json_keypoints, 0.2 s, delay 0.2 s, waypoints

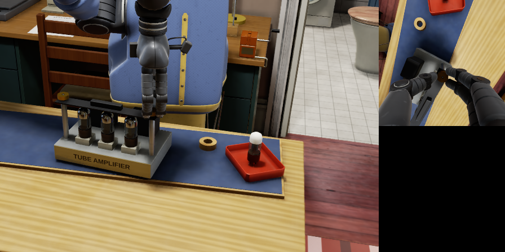R 680 -20 190, 0 1 -100, 99 14 0, 18, tips 0 -22 177, 15 18 178, -15 19 178. Camera 1725 33 725, -87 3 -49, 1 100 5
{"arm": {"points": [680.3, -20.8, 310.3, 661.8, -22.7, 190.2, 699.1, -17.2, 190.3], "thumb": [0.0, -21.7, 176.7], "index": [15.2, 17.7, 178.2], "middle": [-15.2, 19.4, 178.4]}}

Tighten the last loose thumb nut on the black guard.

{"arm": {"points": [679.6, -21.6, 311.1, 655.9, -23.8, 191.0, 704.0, -17.9, 191.2], "thumb": [0.0, -25.9, 176.3], "index": [15.2, 24.9, 178.2], "middle": [-15.2, 25.5, 178.5]}}
